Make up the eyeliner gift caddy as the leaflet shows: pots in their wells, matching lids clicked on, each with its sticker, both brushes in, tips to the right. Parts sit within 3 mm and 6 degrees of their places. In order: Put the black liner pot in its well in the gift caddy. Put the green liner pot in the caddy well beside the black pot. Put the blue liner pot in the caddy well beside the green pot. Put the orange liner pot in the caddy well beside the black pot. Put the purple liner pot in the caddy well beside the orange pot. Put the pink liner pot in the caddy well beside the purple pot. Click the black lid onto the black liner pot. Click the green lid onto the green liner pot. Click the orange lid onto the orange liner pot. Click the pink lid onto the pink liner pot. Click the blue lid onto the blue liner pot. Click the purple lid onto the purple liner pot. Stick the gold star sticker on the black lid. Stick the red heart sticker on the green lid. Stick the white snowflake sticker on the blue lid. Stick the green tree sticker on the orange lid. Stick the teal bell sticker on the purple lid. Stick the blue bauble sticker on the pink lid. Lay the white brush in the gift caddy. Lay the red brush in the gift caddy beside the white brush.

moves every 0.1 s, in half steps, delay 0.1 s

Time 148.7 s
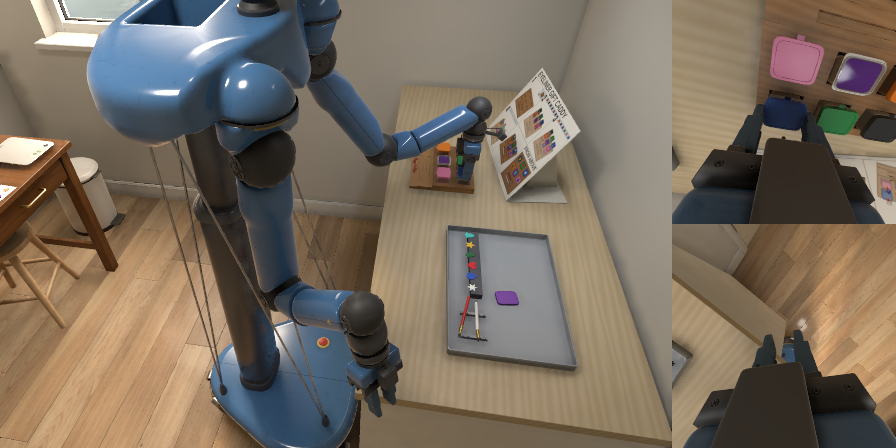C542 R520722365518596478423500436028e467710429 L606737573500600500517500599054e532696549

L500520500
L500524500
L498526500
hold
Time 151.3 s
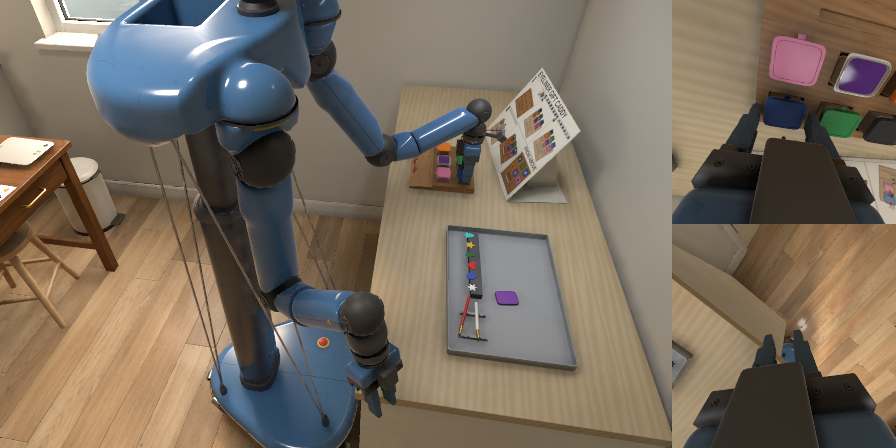C542 R520722364518596478423500436028e467710429 L606738573500600500517500599064e531697549

L499482494500502500500
L501476467500512500500
L501478437500524500500
L501486406500534500500
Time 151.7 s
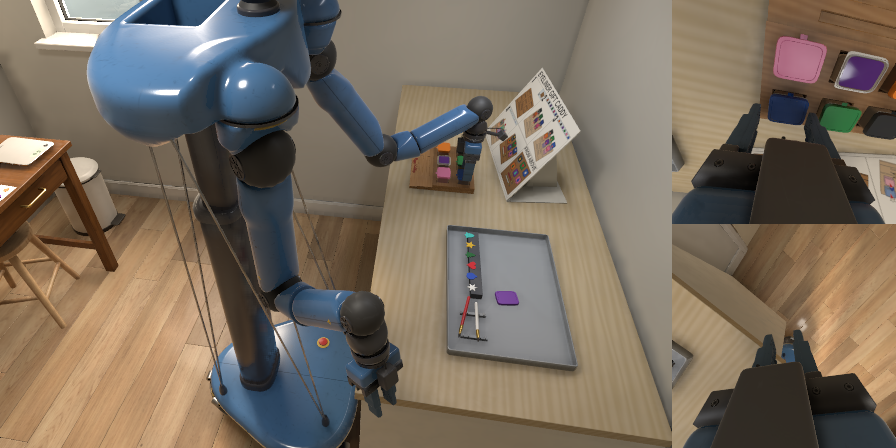C542 R520722365518596478423500436028e467710429 L606735570500600500521500598064e532697548

L504494384500540500500
L505498376500544498500
L503500378500544498500
L503500378500544500500
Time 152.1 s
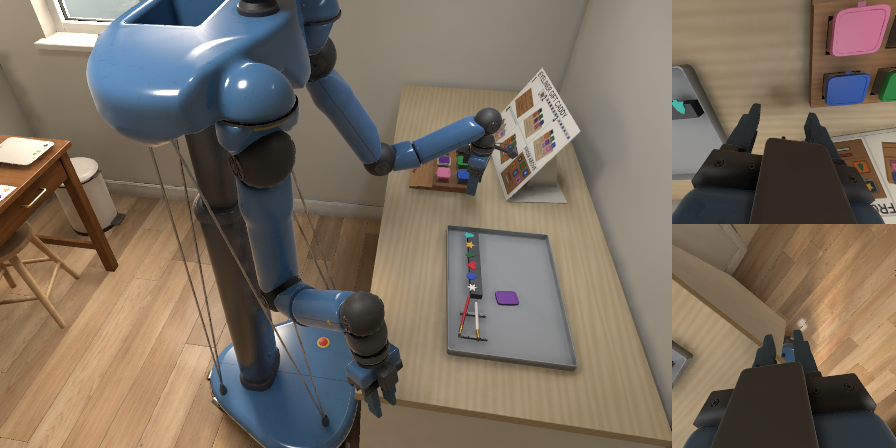C542 R520722364518596478423500436028e467710429 L606733546501600501548499588064e530699539

L503500378498544502500
L503500378498544502500
L503500378500544502500
L503500378500544500500
